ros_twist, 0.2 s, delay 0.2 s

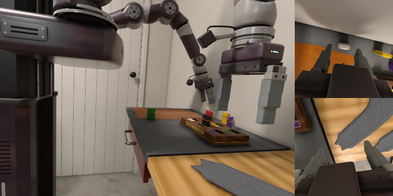R 375 -315 932, 0 0 -100, 0 -100 0, 94. L 623 140 893, 37 1 -93, 5 -100 0, 56. Base. Camera 122 -559 978, 23 97 -12, 97 -23 7

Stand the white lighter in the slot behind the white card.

right_twist: {linear: {x: 0.000, y: 0.000, z: 0.000}, angular: {x: 0.00, y: 0.00, z: 0.00}}
right_gripper: {position: 0.094}
left_twist: {linear: {x: 0.008, y: -0.002, z: -0.017}, angular: {x: 0.00, y: 0.00, z: 0.00}}
left_gripper: {position: 0.056}
cmd_vel: {linear: {x: 0.000, y: 0.000}, angular: {z: 0.00}}
